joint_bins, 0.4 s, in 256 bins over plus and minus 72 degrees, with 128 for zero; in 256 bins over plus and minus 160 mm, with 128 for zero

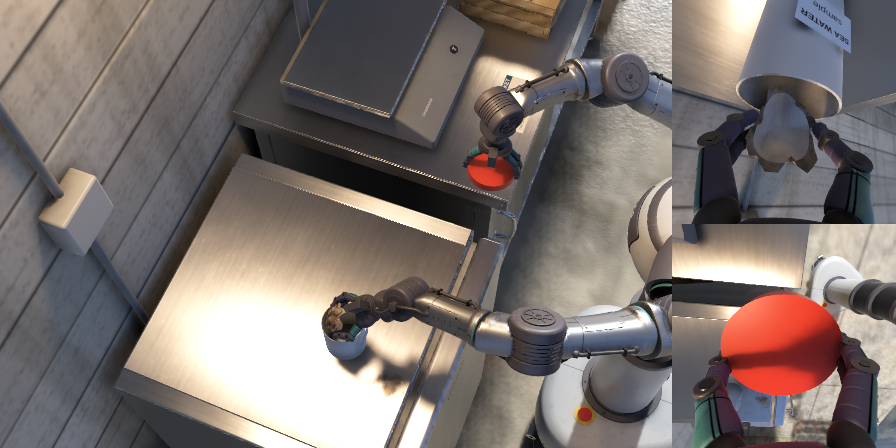R joints 121 -2 75 51 -56 -98 -138, 379 7 215, -1 0 -100, -99 -17 1, 78, tips 0 -47 96, 8 43 97, -8 43 98. L joints 115 38 39 63 -90 -33 -31, 542 336 114, 69 20 -69, -38 92 -12, 42, tips 0 29 96, 8 -25 97, -8 -24 97. Torso joints 293. Camera 183 857 1646, 25 -40 -88, -91 -40 -8

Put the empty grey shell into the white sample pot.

128 128 128 128 128 128 128 195 128 128 128 128 128 128 128 128 128 127 128 128 128 128 129 129 143 128 133 128 128 124 128 128 124 128 128
